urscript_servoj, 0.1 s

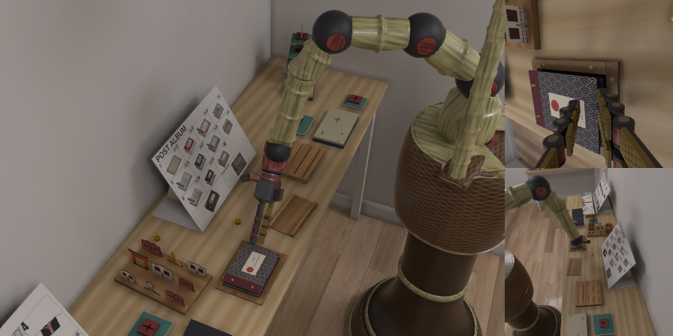R joints -39 54 22 90 96 34 113, 419 511 56, -15 59 -79, 19 -77 -61, 22. Torso joints 412. Base. Camera -338 1459 1447, 46 -57 -67, -79 -62 -1
servoj([-0.6763, 0.9406, 0.3804, 1.5794, 1.6811, 0.5972, 1.9678])
rq_move(212)
set_torso([0.412])
set_base([0.000, 0.000, 0.0000])

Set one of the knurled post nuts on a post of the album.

servoj([-0.6763, 0.9411, 0.3797, 1.5791, 1.6796, 0.5971, 1.9691])
set_base([0.000, 0.000, 0.0002])
